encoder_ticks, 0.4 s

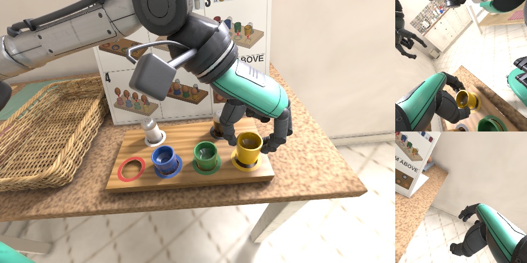R joints 130 68 -75 115 -93 88 -140, 537 -237 981, 0 0 -100, 99 13 0, 63, tips 15 8 125, 24 85 126, 7 85 125, -10 40 66, -21 39 60. L joints 123 51 -84 124 112 -61 -13, 425 20 873, 0 -1 -100, -8 100 -1, 36, tips 15 -18 124, 24 -69 125, 7 -69 125, -10 -43 56, -22 -42 51. Torso joints 82. Base. Head 19 28. Camera 244 30 1096, 61 29 -74, 30 -95 -12
3531,2820,1197,3354,986,3054,456,63,15,8,125,24,85,126,7,85,125,-10,40,66,-21,39,60,3443,2631,1089,3459,3320,1352,1899,36,15,-18,124,24,-69,125,7,-69,125,-10,-43,56,-22,-42,51,82,0,0,2048,2265,2362

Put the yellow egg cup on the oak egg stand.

3531,2820,1197,3354,986,3054,456,63,15,7,125,24,85,126,7,85,125,-10,40,66,-21,39,60,3432,2635,1083,3463,3309,1359,1895,22,15,-31,122,23,-63,124,6,-63,123,-11,-43,55,-21,-41,51,82,0,0,2048,2265,2362
